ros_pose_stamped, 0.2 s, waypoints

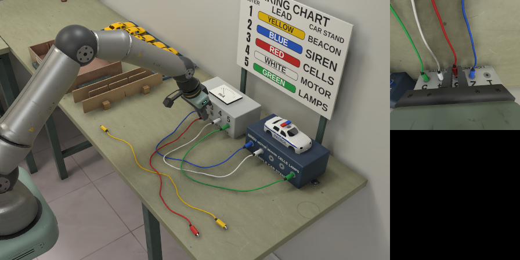R 705 3 52, 37 0 -93, 0 100 0, 12. Camera -21 -924 919, 47 63 -62, 80 -60 0
pose: {position: {x: 0.7050, y: 0.0026, z: 0.0519}, orientation: {x: 0.000, y: 0.982, z: 0.001, w: 0.187}}
gripper: {position: 0.0116}

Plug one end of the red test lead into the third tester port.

pose: {position: {x: 0.7060, y: 0.0032, z: 0.0491}, orientation: {x: 0.000, y: 0.982, z: 0.000, w: 0.189}}
gripper: {position: 0.0000}
